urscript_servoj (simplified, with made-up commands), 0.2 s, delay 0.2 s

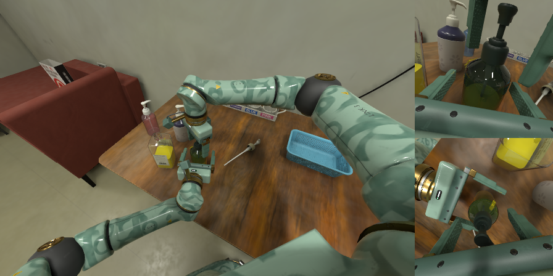R joints 92 29 -90 96 -129 105 111, 504 -113 133, -1 1 -100, 97 23 -1, 86. L joints 50 8 -90 88 -27 -67 -68, 514 -119 71, 88 -45 -14, -45 -89 0, 100. Torso joints 272. Base. Head -20 48. Camera 168 -27 555, 63 -23 -74, -34 -94 0
right: servoj([1.6144, 0.5101, -1.5750, 1.6774, -2.2556, 1.8275, 1.9300])
right: rq_move(56)
left: servoj([0.8716, 0.1317, -1.5793, 1.5433, -0.4694, -1.1726, -1.1916])
left: rq_move(22)
set_torso([0.272])
set_base([0.000, 0.000, 0.0000])
set_head([-0.3494, 0.8371])

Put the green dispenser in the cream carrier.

right: servoj([1.6215, 0.4998, -1.5862, 1.6764, -2.2679, 1.8354, 1.9373])
left: servoj([0.8195, 0.1625, -1.5716, 1.6348, -0.4723, -1.2569, -1.2162])
set_base([0.000, 0.000, -0.0001])
set_head([-0.3468, 0.8367])
